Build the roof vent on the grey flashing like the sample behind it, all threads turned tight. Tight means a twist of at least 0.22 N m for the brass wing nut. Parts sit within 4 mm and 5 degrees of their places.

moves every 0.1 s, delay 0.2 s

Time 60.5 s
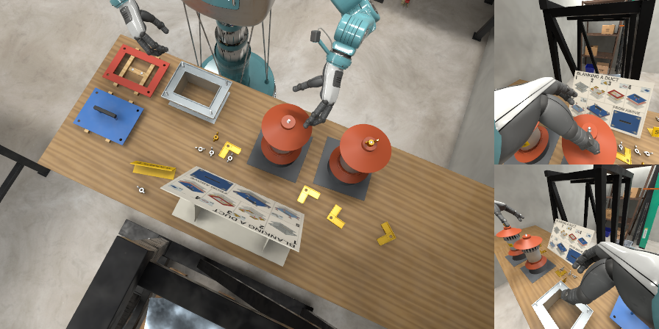C574 R439729410564577499497501400048t515515625i521579626m505578625e374737482 L539726356438577483474500596096t515511623i523396625m506403627e588736438

L490505497t500493501i500504501m500502499
L478512493501499499500t500487502i500509501m500508500
L466519487502497498500t500485501i500511500m500511500
L459525483502496498500t500488500m500512500
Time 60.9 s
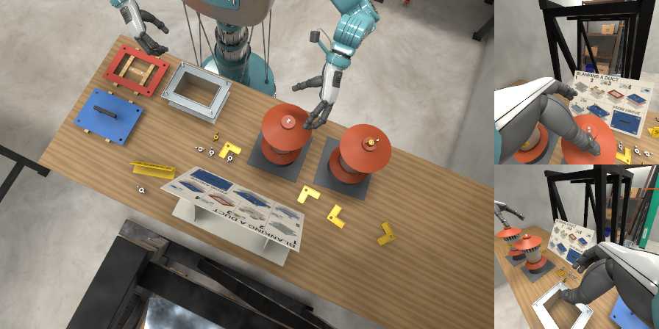C574 R439729410564577499497501400048t515515625i521579626m505578625e374737482 L537727356438577483474500596096t515510623i524397625m507395626e588737438

L456529481502495497500t500490500i500508499m500511500
L457532480503494496500t500489500i500511500m500512500
L460533478504492495500t500487500i500512500m500512500
L462535476505490495500t500489500i500512500m500512500
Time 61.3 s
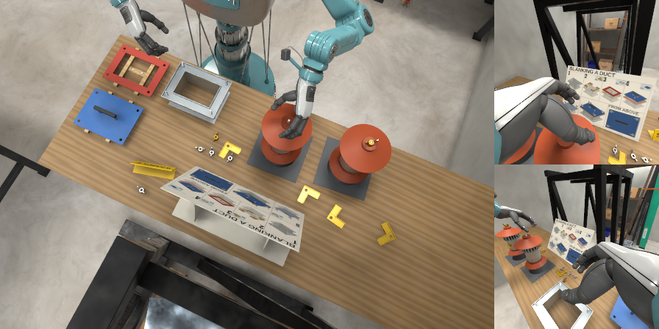C574 R439729410564577499497501400048t515515625i521579626m505578625e374737482 L521737349442579482469498595069t515494625i524409625m506409626e582737429

L465537475506489493500t500501500i500504500m500505500
L467539475506488492500t500497499i500503500m500503499
L469540475507486491500t500500499i500502500m500503500
L471541477507485491500t500496500i500505500m500505500
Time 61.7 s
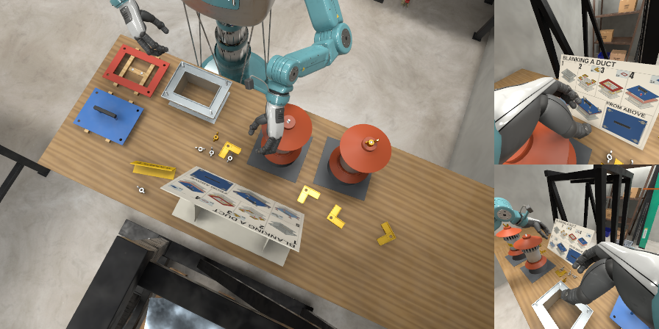C574 R439729410564577499497501400048t515515625i521579626m505578625e374737482 L506752338451585481456494589044t515482625i524423625m506423626e564742417

L472540484508485490500t500500501i500501500m500501500
L472540493508485490500t501493499i500504499m500503499
L472538505508485491500t500499500i500502500m500502500
L473537516507485491500t500496500i500502500m500502500
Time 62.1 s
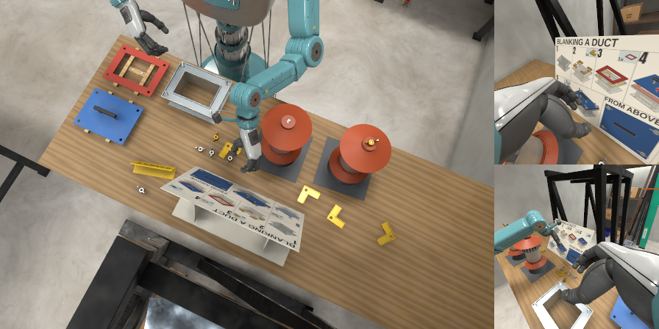C574 R439729410564577499497501400048t515515625i521579626m505578625e374737482 L496767329464592482440492579040t515481624i524426625m506426625e542742409

L475534528507486491500t500491499i499505500m500505499
L478531537507486491500t500501500i500500501m500500501
L480527544507487492500t500503500i500499500m500499500
L482524547507489492500
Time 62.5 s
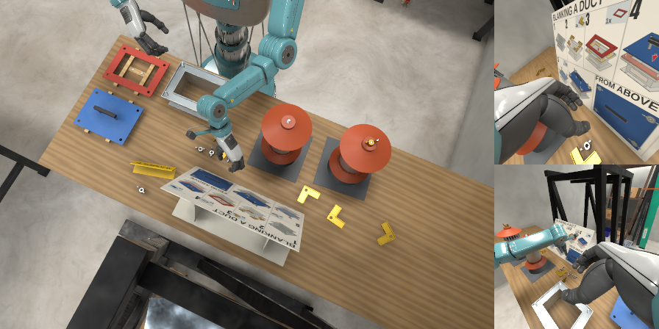C574 R439729410564577499497501400048t515515625i521579626m505578625e374737482 L483785334483598488421493561031t515475624i524429625m506429625e522741409

L484521548506490493500m500499500
L486518545505491494500e484504513
L490514535504493496500e491500506
L494510523503495497500e494498502
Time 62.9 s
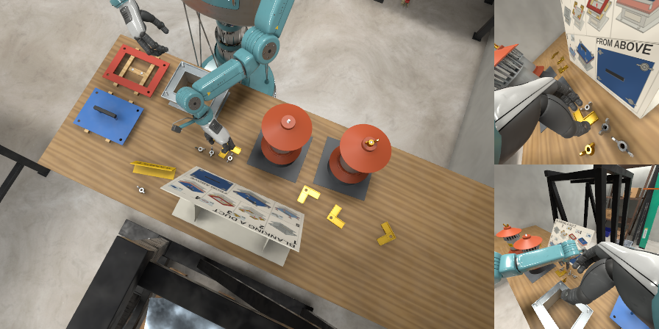C574 R439729410564577499497501400048t515515625i521579626m505578625e374737482 L475795354495600496411498546034t515478624i524429625m506428625e510743417

L496505512e496498500
Le498499499
L500499500501500500500
hold
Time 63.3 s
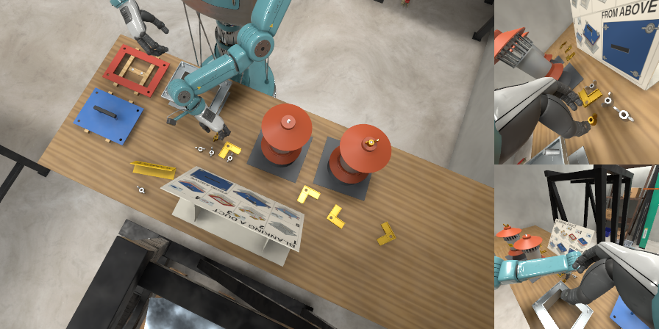C574 R439729410564577499497501400048t515515625i521579626m505578625e374737482 L472800365500600499408500539035t515478624i524428625m506428625e507743418

hold
hold
hold
L500509500
L501517500e500498497
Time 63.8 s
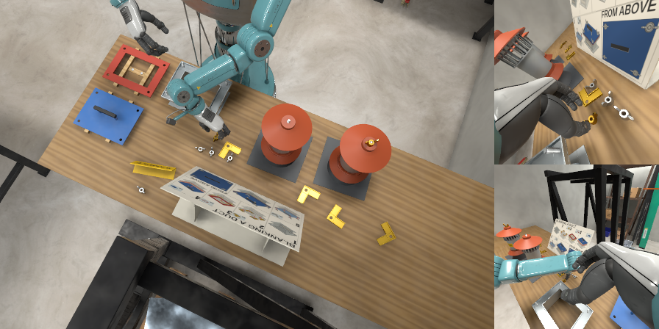C574 R439729410564577499497501400048t515515625i521579626m505578625e374737482 L472800365500600500408500539035t515478624i524428625m506428625e507743418

L501520500e500497495
L501519499e497496496
L500517500e494495498
L500513500500499500500t500498500i500502500m500503500e494495499
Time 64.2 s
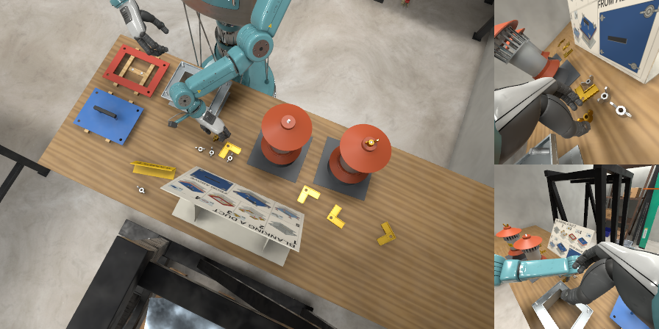C574 R439729410564577499497501400048t515515625i521579626m505578625e374737482 L473806365500600500408500539035t515478624i524428625m506428625e506742417

L500507501t500496500i500504500m500505500e498498499
L500502500500501500500t500496500i500504500m500505500e502500498
Lt500496500i500504500m500505500e503500498
Lt500497500i500504500m500505500
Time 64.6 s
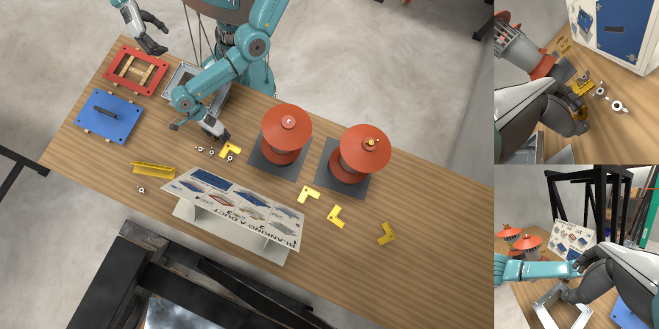C574 R439729410564577499497501400048t515515625i521579626m505578625e374737482 L472811365500600500408500539029t515476624i524431625m506431625e504741417

Lt500497500i500504500m500505500
Lt500497500i500505500m500505500
Lt500496500i500505500m500505500
Lt500496500i500505500m500505500
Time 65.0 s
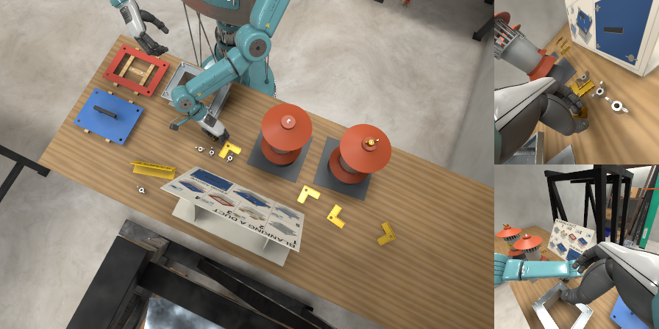C574 R439729410564577499497501400048t515515625i521579626m505578625e374737482 L472811365500600500408500540020t515472624i524436625m506438625e505741416

Lt500496500i500505500m500505500
Lt500499500i500505500m500501500
Lt499501500
Lt500495498i500501499m500503498
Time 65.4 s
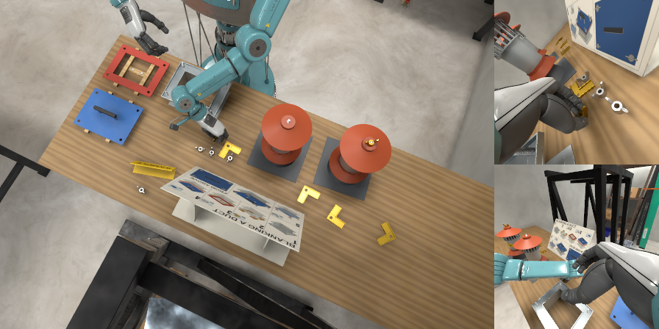C574 R439729410564577499497501400048t515515625i521579626m505578625e374737482 L472811365500600500408500540012t516469624i524441626m506442626e505741416

L500499500t501490498i499502499m500505498
L499490500t501493499i500500499m500503499
L498479498500502500500i499502499
L494473494500506500500t500494498m499505498
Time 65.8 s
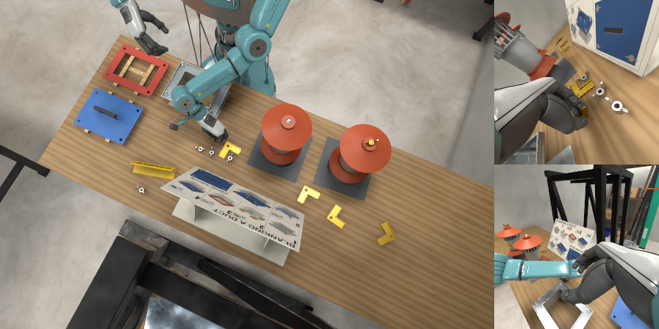C574 R439729410564577499497501400048t515515625i521579626m505578625e374737482 L472810365500600500408500540010t515468624i524442625m507443626e505741416

L490471489500510500500t500493498i499503499
L484469484500514500500t500492498i500504499m500506498
L481468481500517500500
L480468479500519500500
